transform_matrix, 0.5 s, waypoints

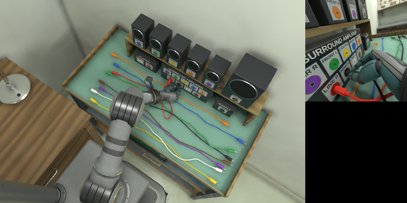R 582 32 35, 86 4 -50, 7 -100 4, 1, tips 12 29 104, 13 48 105, 6 37 53. Base. Camera 111 -148 1062, 32 21 -92, 56 -83 0
matrix: 0.498 0.069 0.865 0.582 0.065 -0.997 0.042 0.032 0.865 0.035 -0.501 0.035; gripper: 0.001; thumb: 0.012 0.029 0.104; index: 0.013 0.048 0.105; middle: 0.006 0.037 0.053
base: 0.000 0.000 0.000

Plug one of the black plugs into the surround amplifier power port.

matrix: 0.497 0.071 0.865 0.592 0.066 -0.997 0.044 0.034 0.865 0.035 -0.500 0.032; gripper: 0.000; thumb: 0.015 0.040 0.100; index: 0.015 0.035 0.101; middle: 0.006 0.038 0.054
